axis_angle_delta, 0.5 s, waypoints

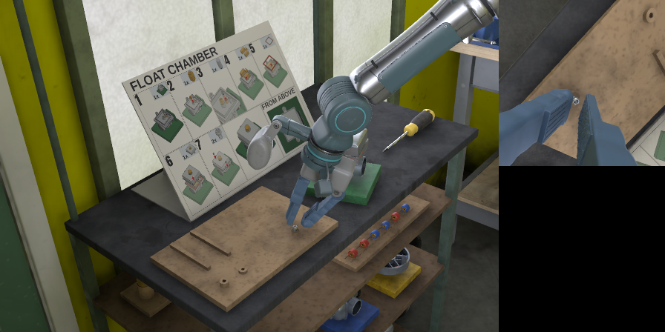R 528 309 52, 33 10 -94, 89 29 35, 12. Base. Camera 39 1119 745, 50 -69 -52, -83 -55 -7

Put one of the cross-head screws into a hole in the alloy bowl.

position: 0.2 0.7 -1.2; rotation: 0.35 0.02 0.94 1.8
base: 0.0 0.0 0.0
